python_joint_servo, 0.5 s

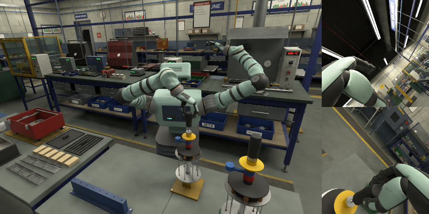R joints 124 35 -59 77 138 -91 30, 455 102 443, -1 0 -100, 26 97 0, 24, tips 13 20 104, 20 56 105, 5 58 105. L joints 137 81 15 114 156 -49 74, -152 209 661, -38 -78 -50, 25 43 -87, 81, tips 13 10 103, 18 -89 104, 3 -90 105. Torso joints 184. Base. Camera 1229 134 812, -90 -19 -39, -19 98 -4
right.servo_j([2.163, 0.609, -1.034, 1.346, 2.407, -1.589, 0.526])
right.gripper.move(0.024)
right.move_thumb(0.013, 0.020, 0.104)
right.move_index(0.020, 0.056, 0.105)
right.move_middle(0.005, 0.058, 0.105)
left.servo_j([2.399, 1.414, 0.263, 1.996, 2.723, -0.858, 1.299])
left.gripper.move(0.081)
left.move_thumb(0.013, 0.010, 0.103)
left.move_index(0.018, -0.089, 0.104)
left.move_middle(0.003, -0.090, 0.105)
torso.move(0.184)
base.move(0.000, 0.000, 0.000)

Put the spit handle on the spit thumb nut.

right.servo_j([2.155, 0.625, -1.066, 1.394, 2.385, -1.539, 0.519])
right.gripper.move(0.009)
right.move_thumb(0.013, 0.036, 0.100)
right.move_index(0.019, 0.049, 0.103)
right.move_middle(0.005, 0.049, 0.102)
left.servo_j([2.398, 1.414, 0.264, 1.997, 2.723, -0.857, 1.299])
